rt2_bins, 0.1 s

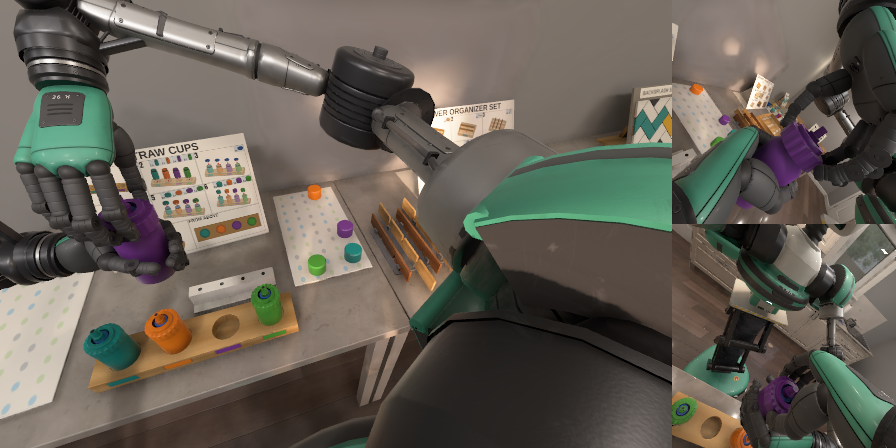R 414 -58 393, -1 3 -100, -87 49 3, 50, tips 17 16 124, 21 79 125, 4 82 125, -12 78 122, -27 80 109. L 384 -62 336, -94 -33 -5, -33 94 3, 13, tips 16 -26 123, 22 -60 124, 4 -49 122, -12 -55 121, -28 -69 108. Base. Head -44 42. Camera 67 -58 611, 52 -52 -68, -70 -72 1

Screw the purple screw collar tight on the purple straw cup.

0 128 128 128 128 128 128 160 127 124 129 128 131 129 128 130 128 128 128 128 128 128 128 128 128 128 128 128 128 255 128 128 128 128 128 128 128 128 128 128 128 128 128 128 128 128 128 128 128 128
